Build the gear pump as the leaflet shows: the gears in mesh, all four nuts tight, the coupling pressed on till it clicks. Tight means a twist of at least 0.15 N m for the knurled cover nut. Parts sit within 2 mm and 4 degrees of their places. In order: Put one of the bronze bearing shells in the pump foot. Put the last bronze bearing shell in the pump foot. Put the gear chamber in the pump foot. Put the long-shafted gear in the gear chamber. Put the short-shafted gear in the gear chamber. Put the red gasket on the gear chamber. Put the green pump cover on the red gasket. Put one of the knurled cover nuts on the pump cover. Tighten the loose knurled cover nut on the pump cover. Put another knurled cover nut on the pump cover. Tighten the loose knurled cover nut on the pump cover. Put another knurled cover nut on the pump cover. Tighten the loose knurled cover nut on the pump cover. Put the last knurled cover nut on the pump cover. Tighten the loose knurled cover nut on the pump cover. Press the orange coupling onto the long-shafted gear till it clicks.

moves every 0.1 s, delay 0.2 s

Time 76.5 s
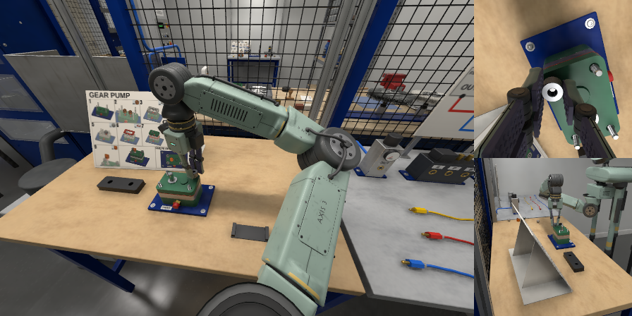C538 R464582337500600500451500413019e546553319

R500501501500561500500e504470482
R500501501500562499500e502476486
R500501502500563499500e500486492
R501501502500562499500e500497498
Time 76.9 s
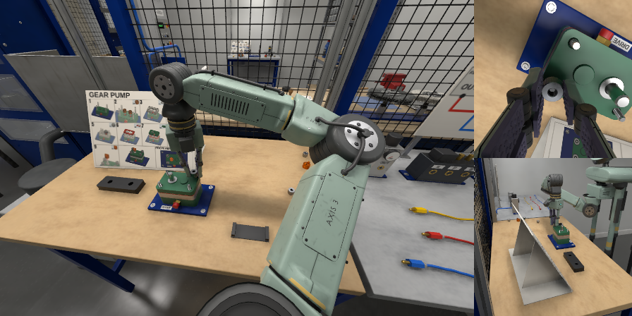C538 R464582337500600500402500479020e548543314

R501501501501562500500e501503501
R501501501501561500500e501500499
R501501501500561500500e500499499
R501501501500562500500e500502501
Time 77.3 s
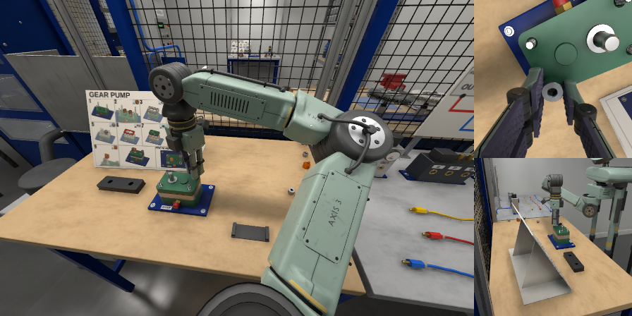C538 R464582337500600500421500562020e548540312

R501501501500562500500e500501501
R502501501500562499500e500498499
R502501501500563499500e500500500
R502501500500563500500e501502500
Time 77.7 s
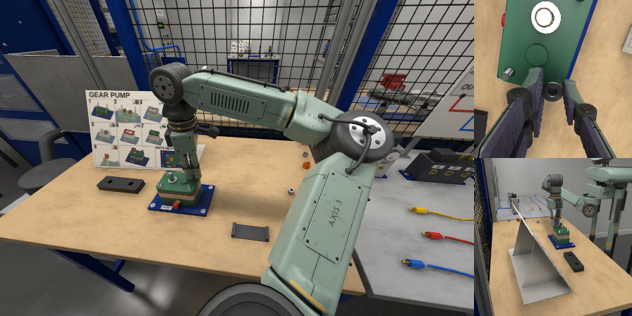C538 R464582338500600500496500600020e548540312

R501501500500562500500e501500499
R501501500500561500500e500500500
R501501500499563500500e500503502
R501501500499562500500e500500500
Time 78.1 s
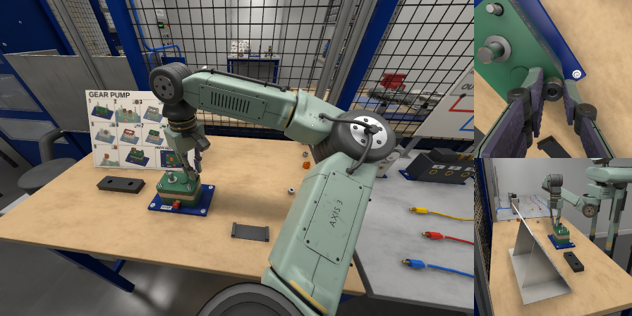C538 R464582337500600500575500567020e548540311

R501501500500562500500e500500500
R501501500500561499500e500502501
R500501500500562499500e500501501
R500501500500562500500e500499499
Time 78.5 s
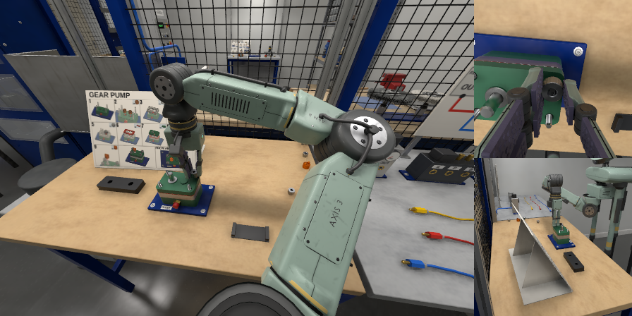C538 R464582337500600500599500485020e549540311

R500501500500562500500e500501501
R500501500500562500500
R500501500500558500500
R500501500500537500500
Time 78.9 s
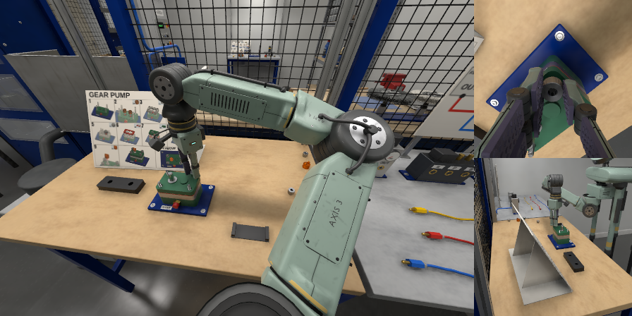C538 R464582337500600500551500414020e548540312

hold
hold
R500501500500500500500
hold
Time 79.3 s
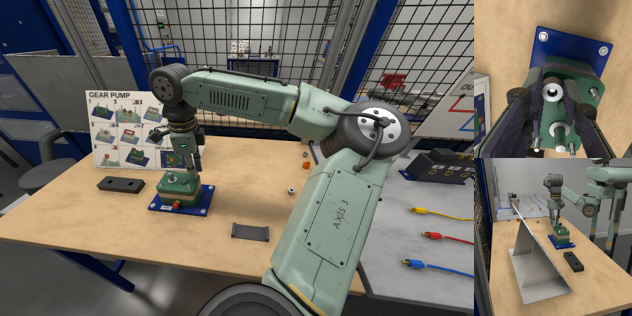C538 R464582337500600500510500401020e548535308

R500501500500496500515
R500501500500475500506
R500501500500453500500
R500500500500442500500
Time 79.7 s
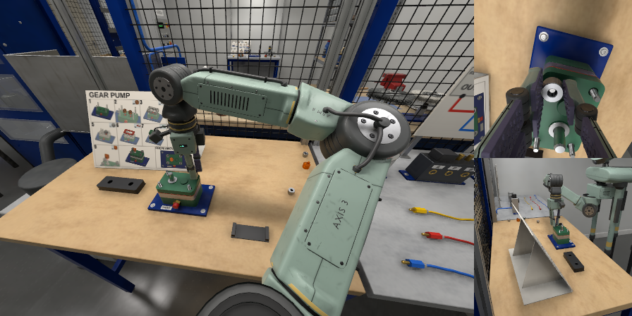C538 R464582337500600500515500401023e548535308

R501500500500440499500
R501500500500439499500e496520512
R500500501500438500500e498509505
R500500501500439500500e500498499
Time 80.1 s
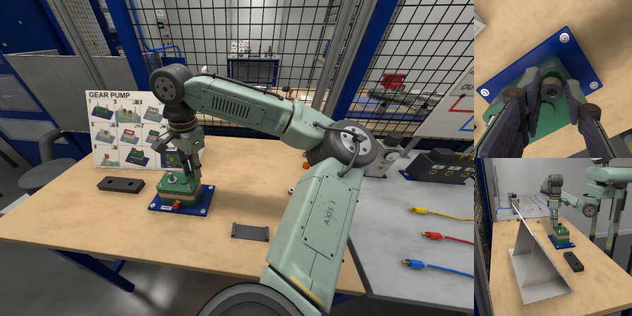C538 R464582337500600500582500443026e548547315

R500500500500439500500e499500501
R500500500500439500500e500501501
R500500500500439500500e500498499
R500500501500438500500e501496498
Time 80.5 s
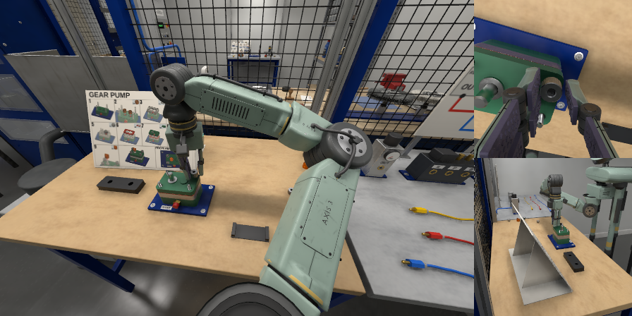C538 R464582337500600500597500525026e548549317

R500500500500438500500e500500500
R500500501500439500500e500500500
R500500500500439500500e500500500
R500500500500440500500e500499500
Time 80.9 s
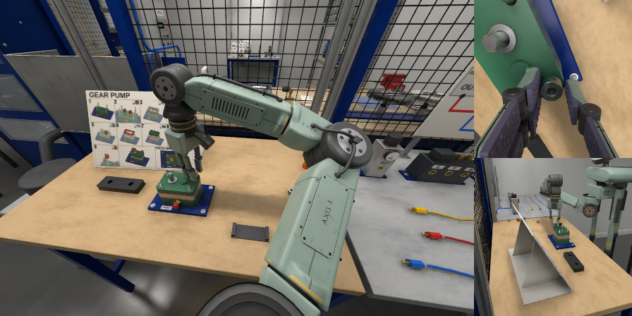C538 R464582338500600500542500591026e547548316

R499500500500440500500e500500500
R499501501500439500500e499501501
R499500500500439500500e500499500
R500500500500439501500e500500500
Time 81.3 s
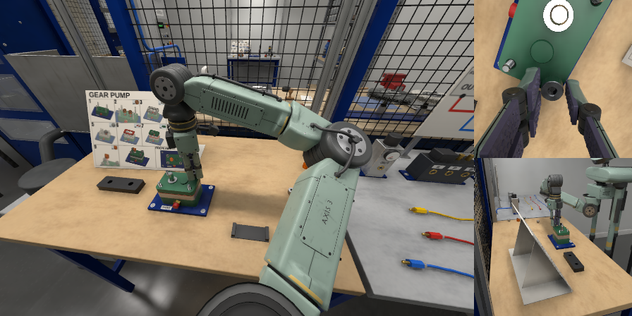C538 R464582338500600500459500591026e547548317

R500500499500438501500e500501500
R500500500500440500500e500499499
R499500500501440500500e499501501
R499500500500438500500e500501501
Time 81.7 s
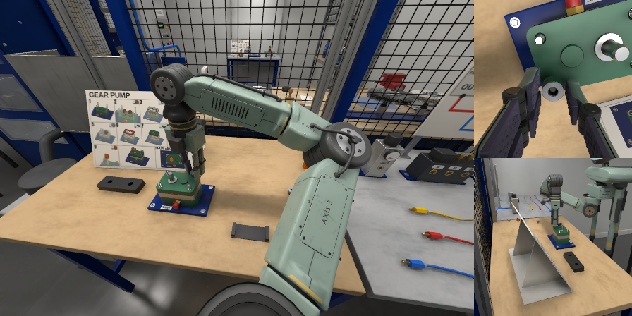C538 R464582338500600500404500528026e547549317

R500500499500439500500e501497498
R500500499500440500500e500503501
R500500499500443500492
R500500500500462500500e497515508
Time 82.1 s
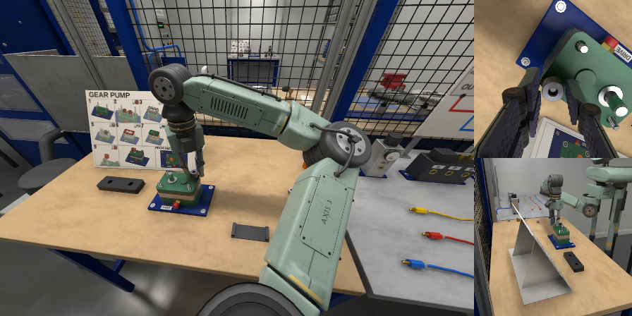C538 R464582337500600500417500444026e547548317

R500500501500486500500
R500500500500519500500
R500500500500545500500e504480489
R500500500500559500496e505471484
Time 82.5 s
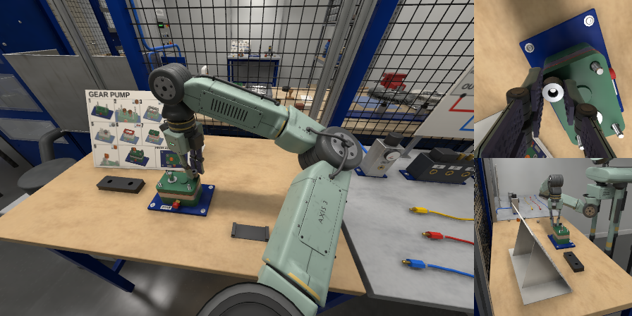C538 R464582337500600500446500416020e546552319

R500500501500562500500e504469482
R500500501500562500500e502478487
R500500501500561500500e500488493
R500500501500560500500e500498499
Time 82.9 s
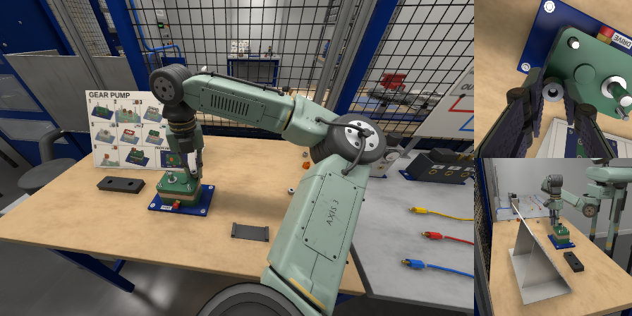C538 R464582338500600500402500482020e548543313

R500500501500561500500e499501501
R501500501500562499500e499500500
R501500501500562499500e499499500
R501500501500561500500e500503502
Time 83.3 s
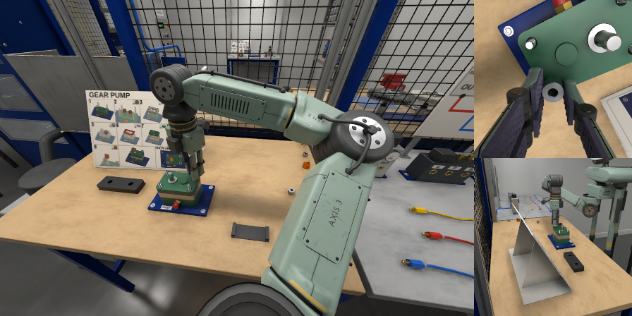C538 R464582338500600500423500563020e548540312

R501500501500562500500e500502501
R501500501500561500500e500500500
R501500501500562500500e500502501
R501500501500562500500e500502501
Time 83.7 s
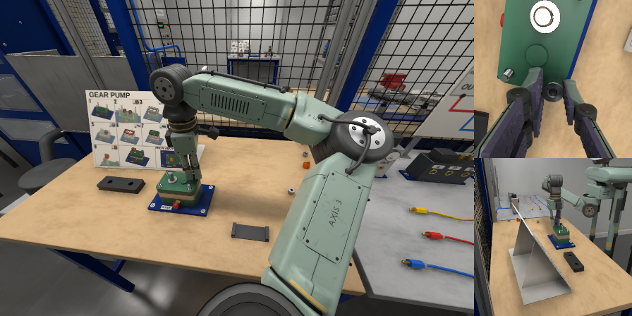C538 R464582337500600500498500600020e548540312

R501500501500562500500e500499499
R501500501500561499500e500498499
R501500500500562499500e500497498
R501500500500562500500e500498498
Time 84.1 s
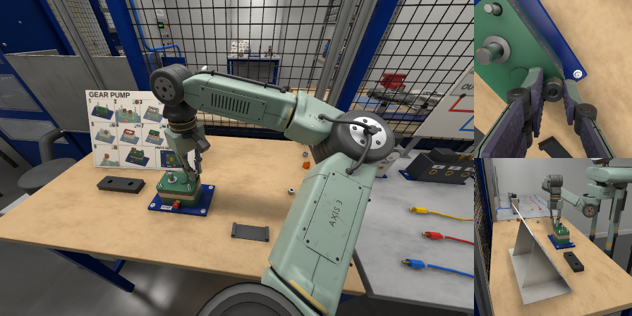C538 R464583337500600500575500566020e549540312

R501500500500562500500e501501500
R501500500500560500500e500502501
R501500500500561499500e500499500
R501500500500561499500e500500501
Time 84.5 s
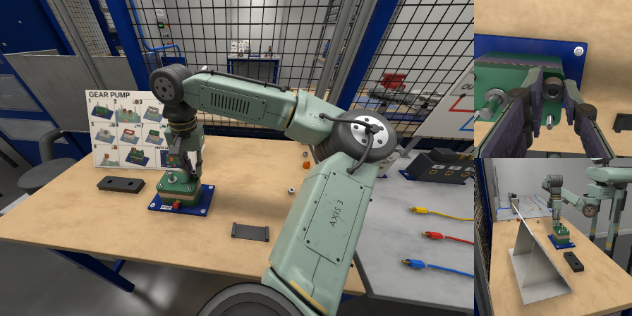C538 R464583337500600500599500484020e549540311

R501500500500561500500e500503502
R501500500500562500500e500497498
R501500500500557500500
R501500500500537499500
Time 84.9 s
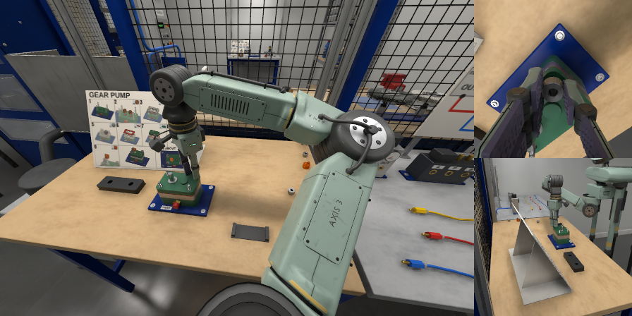C538 R464583337500600500552500414020e549540311

R501500500500515499500
hold
hold
R501500500500475500514
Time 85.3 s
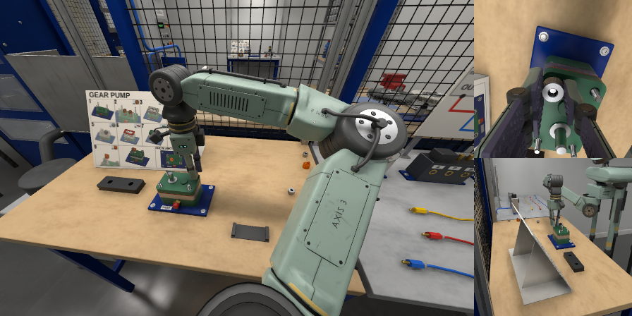C538 R464583337500600500509500400020e548536309

R501500500500451500506
R501500500500439500500e499530518
R500500500500440500500
R500500500500439500500e497515509
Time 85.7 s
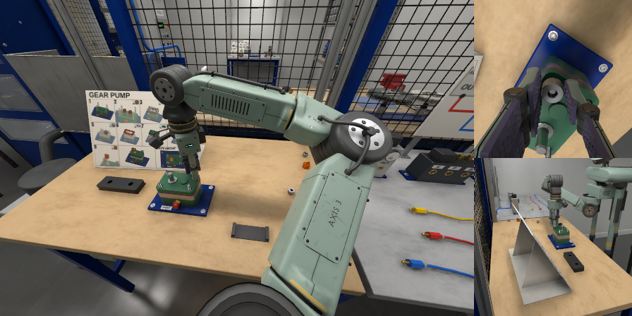C538 R464583337500600500551500414026e548541312

R500500500500439499500e498509506
R501500500500439499500e499501501
R500500500500440500500e500498499
R500500501500440500500e500500500
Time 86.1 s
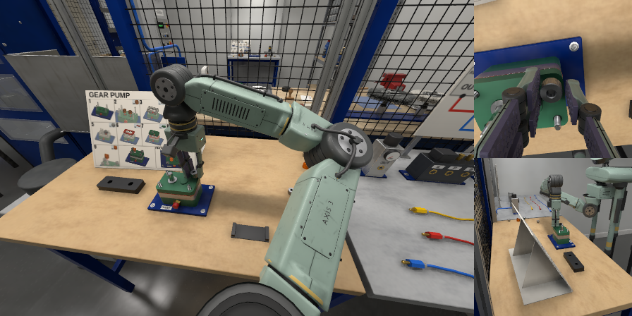C538 R464583337500600500599500483026e548549316

R500500500500439500500e500500500
R500500500500438500500e499499500
R500500501500440500500e501501500
R500500501500439500500e500500500
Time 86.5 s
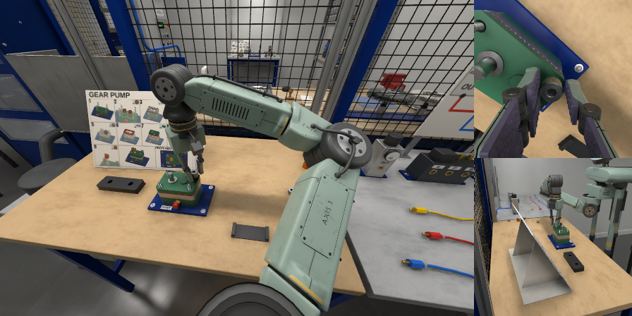C538 R464583337500600500577500564026e548549316

R499500501500440500500e499500501
R499500500500440500500e500499500
R499500500500440500500e500499500
R500500500500438500500e500501500
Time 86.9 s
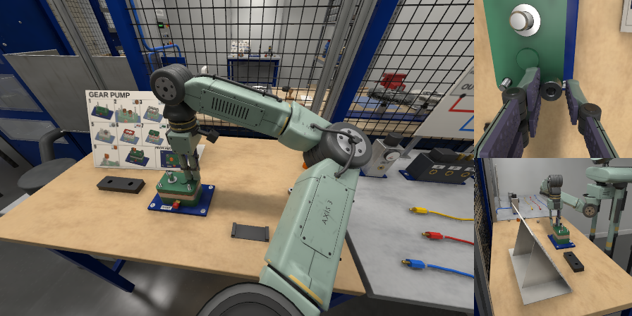C538 R464583338500600500501500600026e547549317

R500500500500438500500e500498499
R500500500500438500500e500500500
R500500500500440500500e500502501
R499500499500440500500e500498499
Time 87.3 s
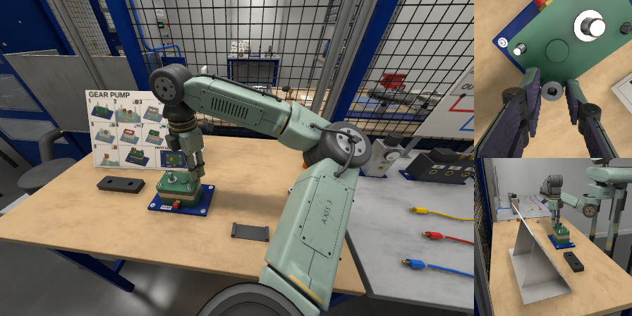C538 R464583338500600500424500565026e547548317

R499500499500440500500e500500500
R500500499500439500500e500502501
R500501500500439501500e501499499
R500500500500438500500e500502501
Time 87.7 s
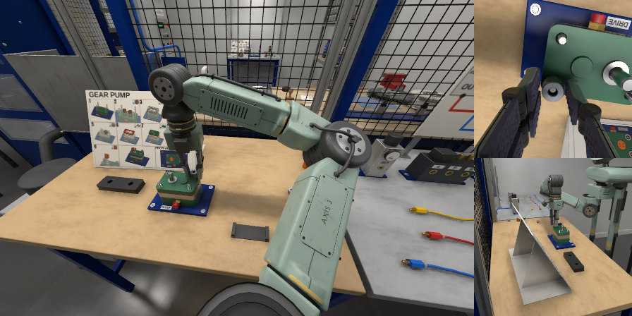C538 R464582338500600500401500485026e547548317

R500499499500443500491
R500500500500462500500e497515508
R500501501500486500500
R500500500500520500500
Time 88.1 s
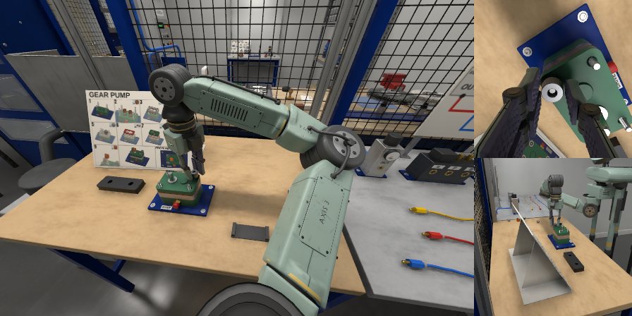C538 R464582337500600500444500417023e547551318

R500500500500546500500e504480489
R500500501500559500500e505472484
R500500501500561500500e503470483
R500500501500561500500e502478487
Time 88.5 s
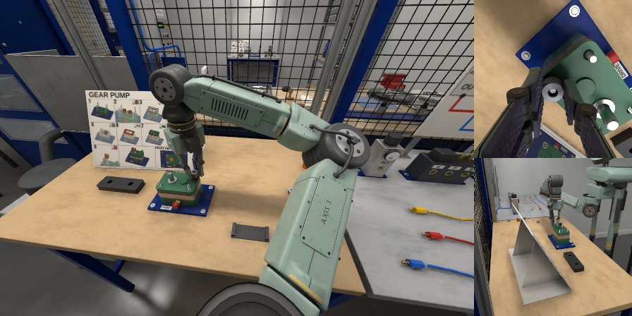C538 R463583337500600500419500442020e547549317

R500500501500561500500e500487492
R500500501500561499500e500498499
R501500501500561499500e500502501
R501500501500562500500e500500500
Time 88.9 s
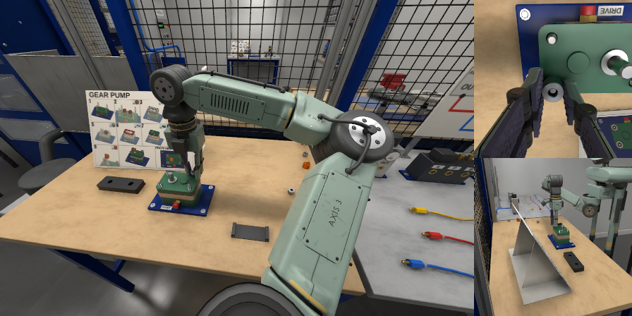C538 R464583338500600500403500524020e548540312

R501500501500562500500e501500499
R501500501500562500500e500502501
R501500501500561499500e500501501
R501500501500561499500e500499500
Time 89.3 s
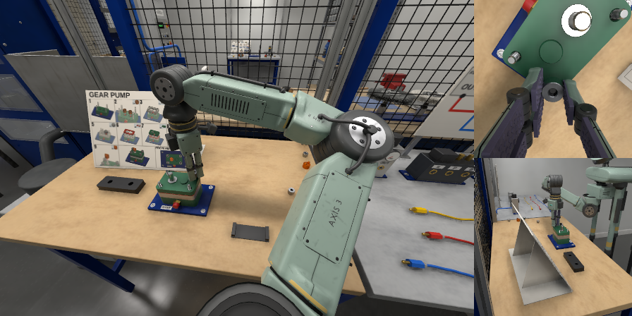C538 R464583338500600499457500590020e548540312

R501500501500560499500e500498499
R501500501501562500500e501497497
R501500501501562500500e501499498
R501500501500561500500e501502501
